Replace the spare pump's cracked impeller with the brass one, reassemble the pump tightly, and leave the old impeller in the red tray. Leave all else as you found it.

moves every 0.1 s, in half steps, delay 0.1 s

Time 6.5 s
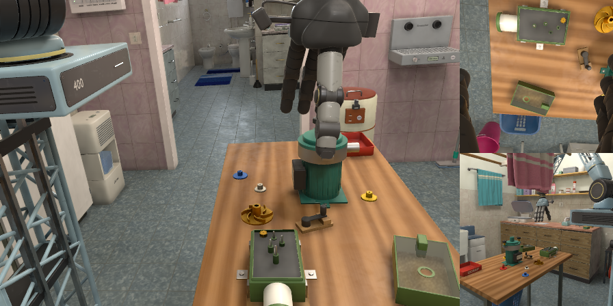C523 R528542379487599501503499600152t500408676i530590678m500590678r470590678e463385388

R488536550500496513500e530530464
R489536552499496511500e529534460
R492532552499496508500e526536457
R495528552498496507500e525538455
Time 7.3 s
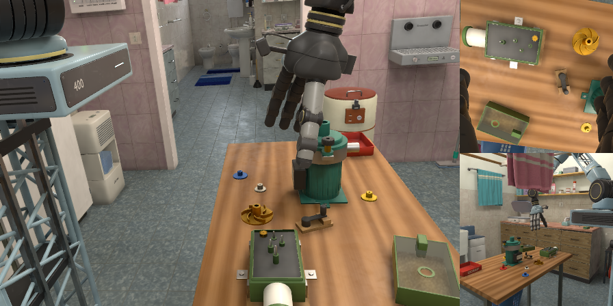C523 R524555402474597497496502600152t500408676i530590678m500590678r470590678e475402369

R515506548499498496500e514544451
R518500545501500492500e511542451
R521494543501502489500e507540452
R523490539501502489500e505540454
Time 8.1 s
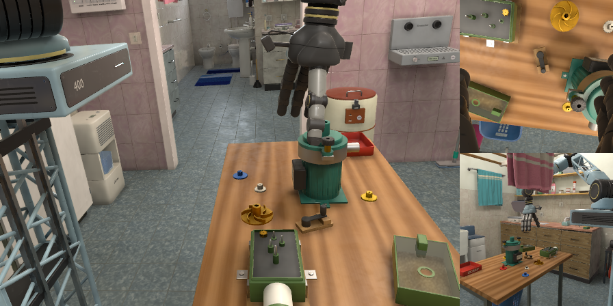C523 R534553419487599497499503600152t500408676i530590678m500590678r470590678e479419351

R525480520502506487500e495526470
R521480519502504487500e495524473
R519482516504504489500e496520477
R515486511503504492500e498516483
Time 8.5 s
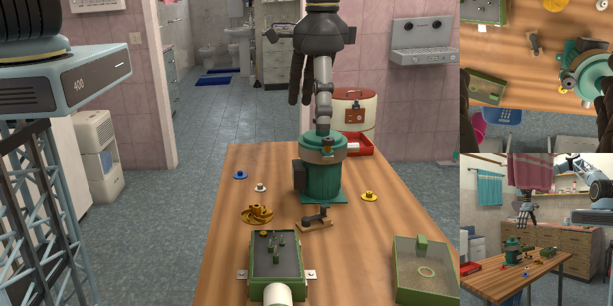C523 R538549423495600498503502600152t500408676i530590678m500590678r470590678e478423346

R512490508500504494500e498512489
R507494505500502497500e499508493
hold
hold
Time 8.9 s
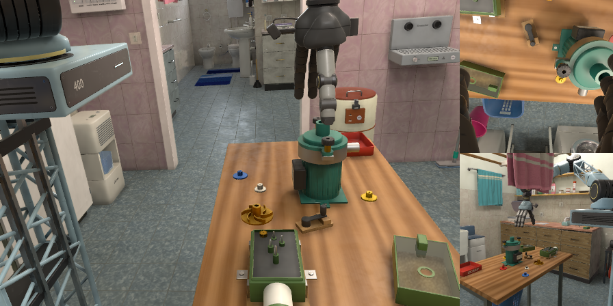C523 R541547425499600500506500600152t500408676i530590678m500590678r470590678e478426344

R500500500
hold
hold
Re501512489
Re503532476
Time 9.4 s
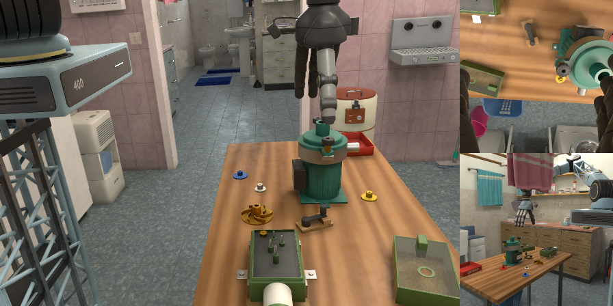C523 R541547425499600500505500600152t500408676i530590678m500590678r470590678e478425343

Re504544470
Re505548469
Re505550469
Re505550472
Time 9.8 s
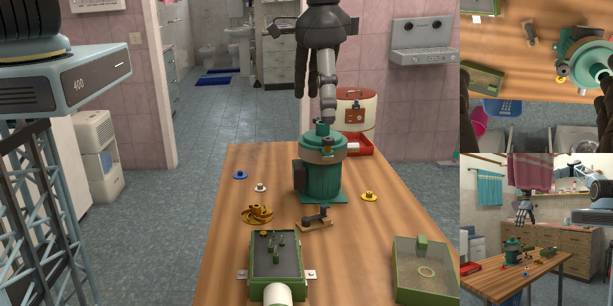C523 R541546425500600500506500600152t500408676i530590678m500590678r470590678e479434338

Re506554474
Re505552475
Re506550479
Re506554479
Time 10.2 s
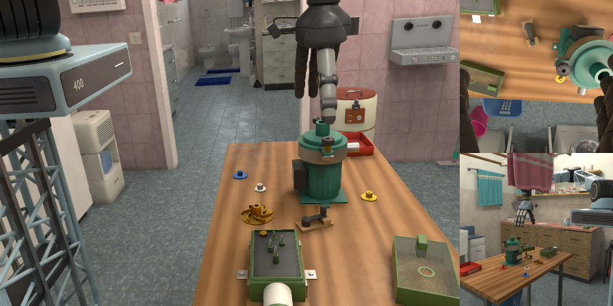C523 R541546425499600500506500600152t500408676i530590678m500590678r470590678e481448331

Re507558481
Re507556484
Re507558484
Re507558486
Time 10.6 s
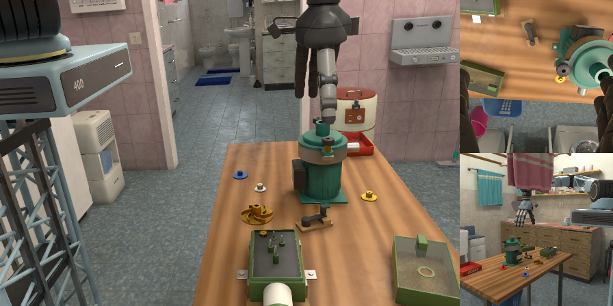C523 R541546425499600500506500600152t500408676i530590678m500590678r470590678e482457328

Re507558489
Re505542493
hold
hold
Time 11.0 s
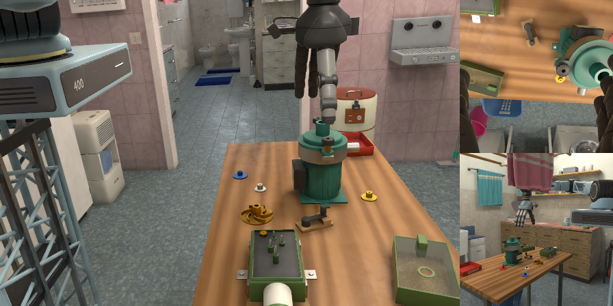C523 R541546425499600500505500600152t500408676i530590678m500590678r470590678e483468326

hold
Ri500504499r500504499
Ri500514494r500514494
Ri500522488r500522488
Ri500522487r500522487
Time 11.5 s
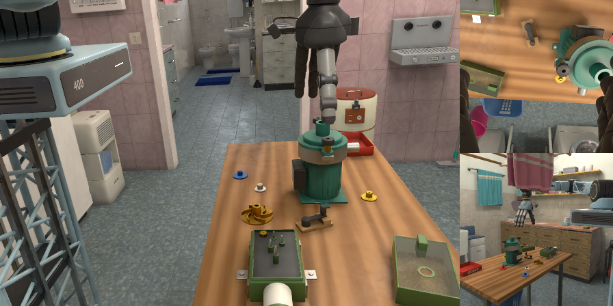C523 R541547425499600500505500600152t500408676i530595677m500590678r470595677e483469326

Ri500516489r500516489
Ri500513490r500513490
Ri500510492r500510492
hold
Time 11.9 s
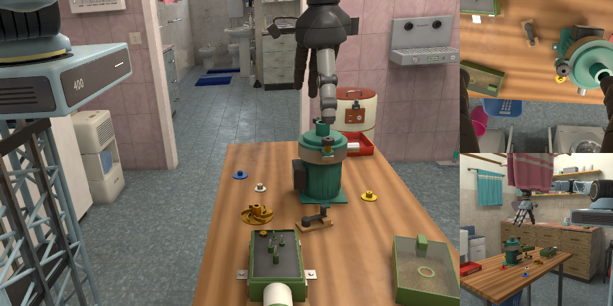C523 R541547425499600500505500600152t500407676i530617663m500590678r470618663e483469326

hold
R502486514
R506466534e522484523
R511476562e542490540
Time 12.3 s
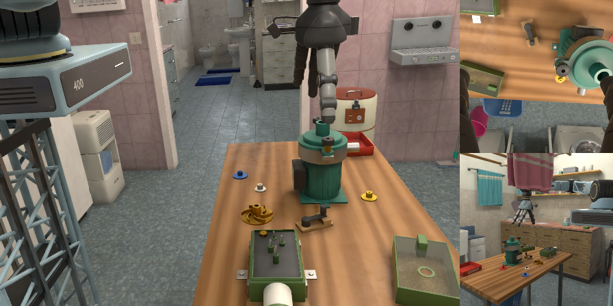C523 R541544427499600500506500600152t500407676i530623658m500590678r470623658e485467328

R515508585e561506556
R514540578e560520554
R511556553e543530537
R504544526
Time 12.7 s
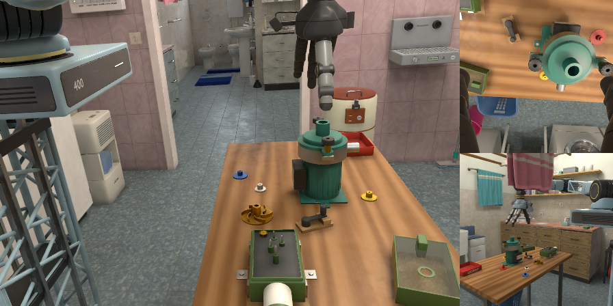C523 R544546441499600500506500600152t500407676i530623658m500590678r470623658e495468337

R499520508
hold
hold
hold
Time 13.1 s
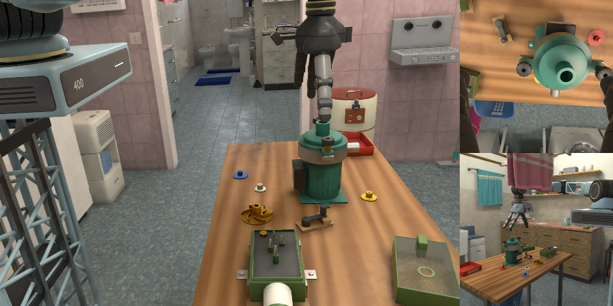C523 R544552444499600500506500600152t500407676i530623658m500590678r470623658e498471340

hold
hold
Rt500499498i500503497m500496500r500503497
Rt500510503m500480505
Rt500521507m500473507
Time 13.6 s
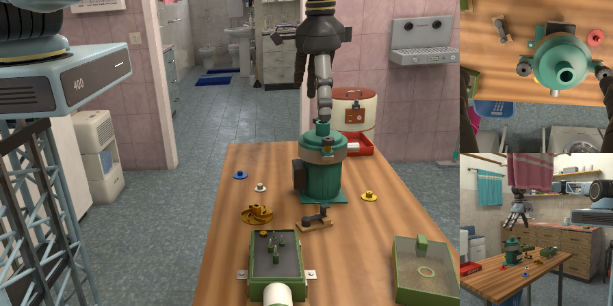C523 R544552444499600500506500600152t500409676i530624658m500585679r470624658e497471339

Rt500525507m500473505
Rt500521505m500476503
Rt500515502m500483500
Rt500512501m500486499
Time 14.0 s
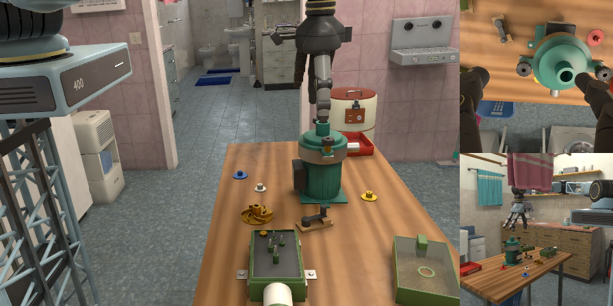C523 R544552444499600500506500600102t500431683i530624658m500556685r470624658e497471339

Rt500512500m500489498
Rt500513499m500490498
Rt500515497m500491497
Rt500516496m500492497
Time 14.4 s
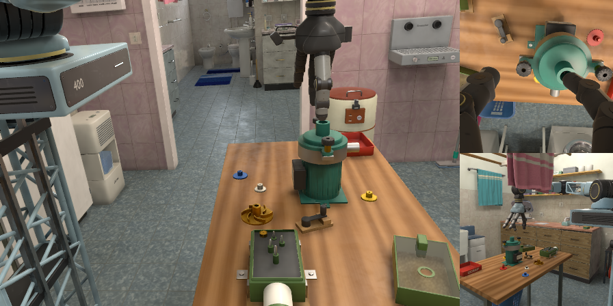C523 R544552444499600500506500600071t500447682i530624658m500541682r470624658e497471339

Rt500516495m500493497
R500498500500504500500t500488495i500501499m500492497r500501499
R500494500500524500500t500485496
R502490499499548498500t500488498e497484500
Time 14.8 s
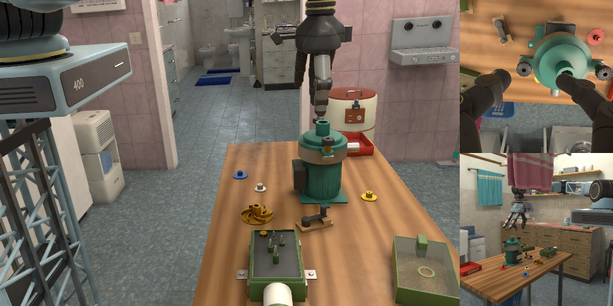C523 R544551444499600500513500599060t500449677i530623658m500532678r470623658e497470340

R505490496499566498500t500500499e497488500
R508494491500576500500t500507499e495488497
R509504489500580500500t500511500e495488497
R508512491500582500500t500512500e496490498
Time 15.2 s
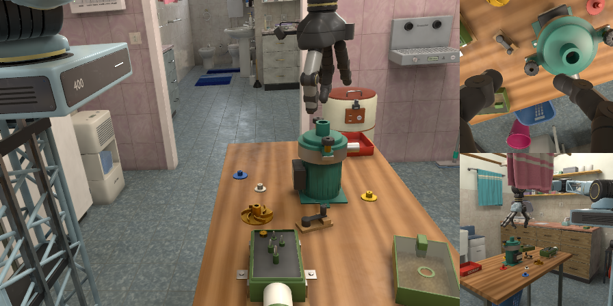C523 R546550443500600500562500578057t500450676i530623659m500531678r470623659e497467339

R508516493500580500500t500512500e498490501
R508516493500580500500t500512500e498490501
R505516493500580500500t500504500m500499500e497496497
R505518493502578499500t500510497i500500499m500483495r500500499e498496501
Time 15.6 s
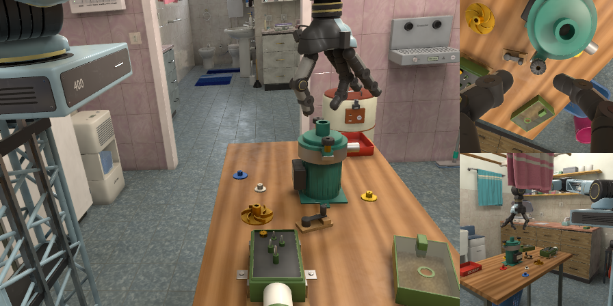C523 R547554441500600500596501529045t500462676i530623659m500530678r470623659e496466340

R506518495502578499500t500502500i500502498m500499500r500502498e500494503
R506516495500578500500t500505500e500496500
R506516495500578500500i500503497r500503497e500496500
R505518493500580500500i500505496m500504501r500505496e500494503
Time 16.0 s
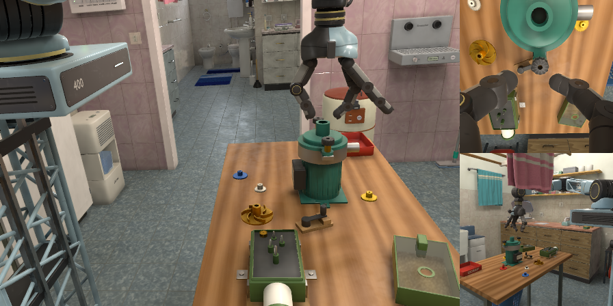C523 R549557440500600500597500478038t500466676i530621660m500527678r470621660e496465340

R505518493500580500500e500494503
R505518496500578500500e501498502
R505518496500578500500e501496502
R505518496499578498500e502492506
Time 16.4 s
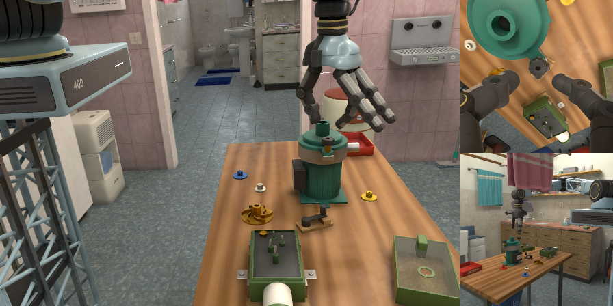C523 R550562439500600500562500422038t500468676i530623658m500529678r470623658e497464341

R505518496499578498500e502492506
R505516496500576500500e501498502
R505516496500570500500e501498502
R503514497500558500500e503498503
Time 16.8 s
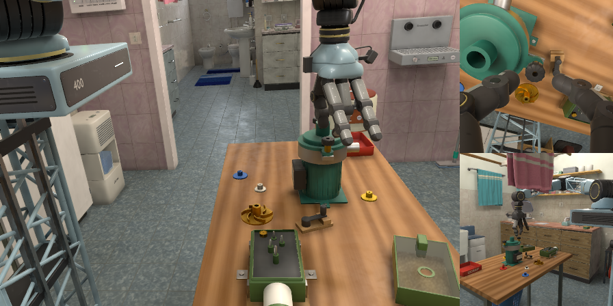C523 R551566438500600500511500401038t500468676i530623658m500529678r470623658e497463342

R500506500500532500500
R500502500500510500500
R499500498
hold
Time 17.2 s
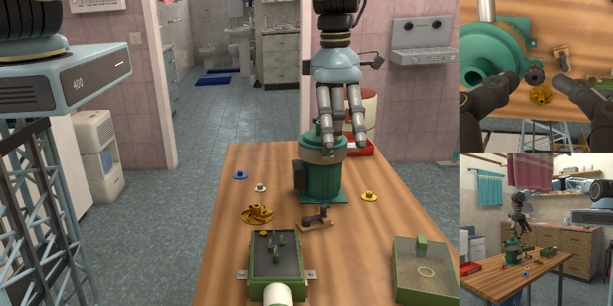C523 R551567438500600500496500400038t500468676i530623658m500529678r470623658e497462342

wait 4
R500500500
hold
hold
R494508502
R490516503500498500500
R493524504
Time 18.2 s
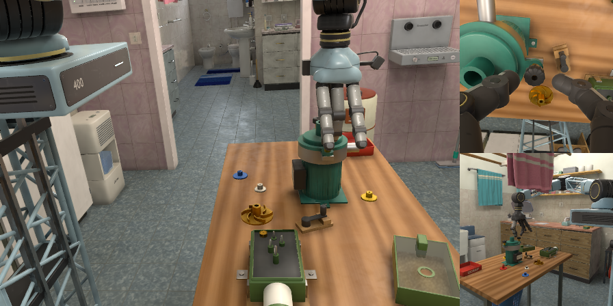C523 R550568438500600500496500400038t500468676i530623658m500529678r470623658e498463342

R498526501
R500520500e502518496
R500512500
hold
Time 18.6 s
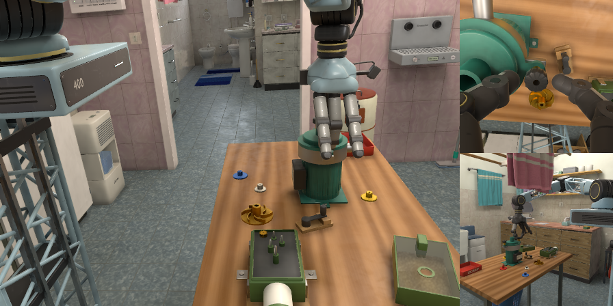C523 R550572439500600500497500400038t500468676i530623658m500529678r470623658e498465342

hold
Rt500510500i500503497m500489500r500503497
Rt500515500
hold
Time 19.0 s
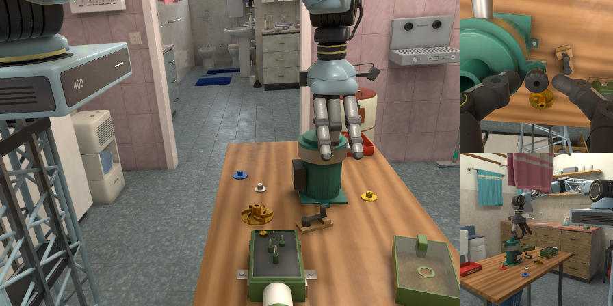C523 R550573439500600500497500400036t500469676i530623658m500528678r470623658e498466342

Rt500510499m500493499
Rt500508499m500489498
R500502497m500484496
Rm500480494
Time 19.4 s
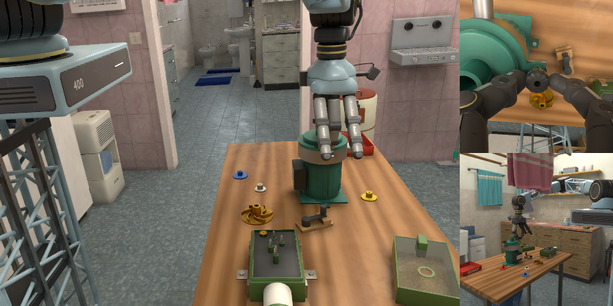C523 R550573439500600500497500400023t500477677i530624658m500523680r470623658e498466342

Rm500478492
Rm500476491
hold
hold
R500502500500472500500
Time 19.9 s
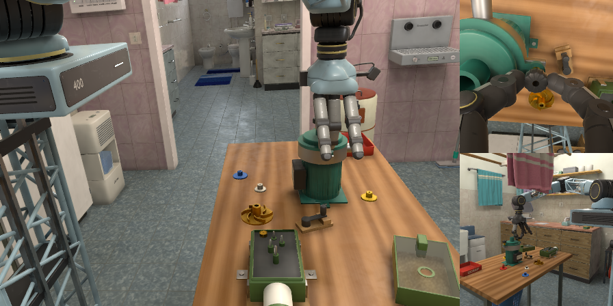C523 R550572438500600500497500400022t500475678i530624658m500521679r470623658e498466342

R500502500500448500500e500508497
R500502500500460500500
R500504500500484500500
Rm500497498
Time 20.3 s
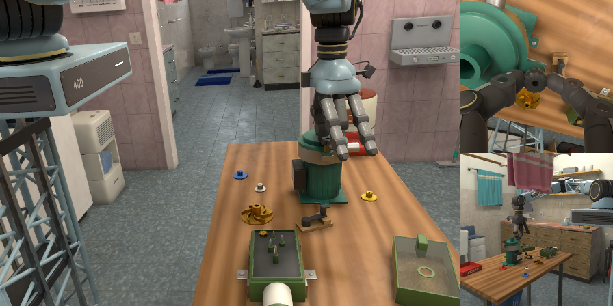C523 R550572438500600500523500403022t500475678i530624658m500520679r470623658e498467341

Rm500495497
R498504501500494500500m500493495
R500502500500466500500m500490494e501504502
R502502499497436500500m500485493e502508499
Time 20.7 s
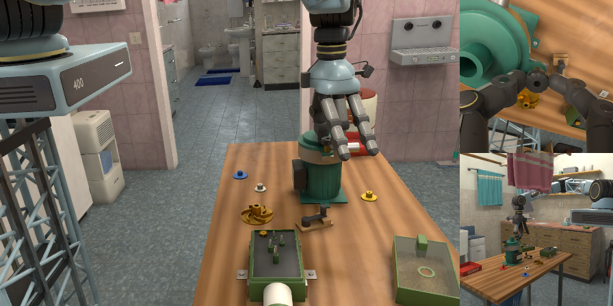C523 R550573439500600501533501405023t500477677i530624658m500523678r470623658e498467341

R502502499497420500500m500481493
R502500499500418500500e499508496
R502500499500418500500e500512497
R503500500500418500500m500495501e500512497
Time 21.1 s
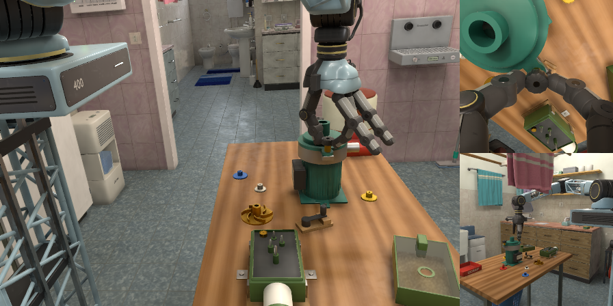C523 R550573438500600500576500434022t500476678i530624658m500522677r470623658e498468341

R501500502500418500500m500493501e500510497
R501500502500418500500m500490501
R503502500499420498500m500487499e500506497
R501502502499420498500m500484496
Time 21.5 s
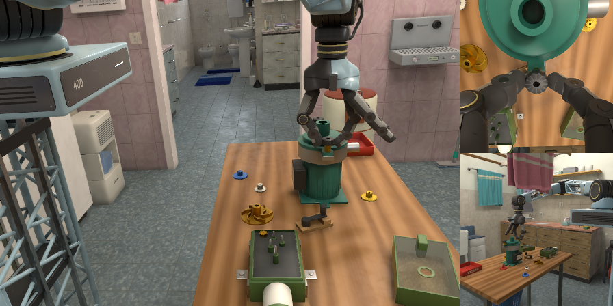C523 R550572439500600500600500498022t500476678i530624658m500521681r470623658e498471341

R500502500500418500500m500482493e499512496
R501502502501418502500
R500502500500420500500e499512496
R498502501500418500500
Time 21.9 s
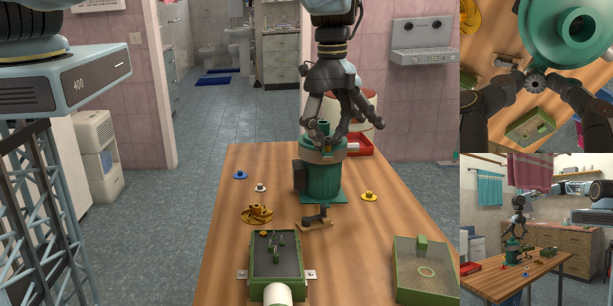C523 R550572439500600500583500555022t500475678i530624658m500520680r470623658e498472340

R498502501500418500500e499510496
R500502500500420500500
R500502500500420500500e499510496
R498502501500418500500
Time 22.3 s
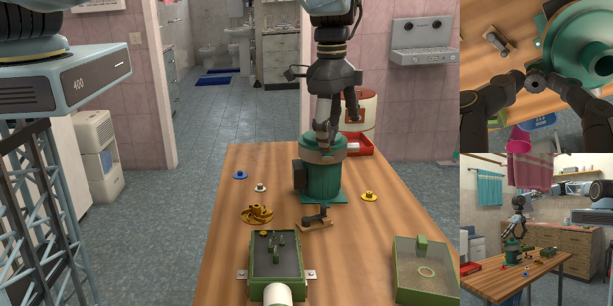C523 R550572439500600500543500590022t500475678i530624658m500520680r470623658e498473340

R500502500500418500500e501506502
R500502500500418500500e501510502
R500500500500418500500e499512496
R498500501500420500500
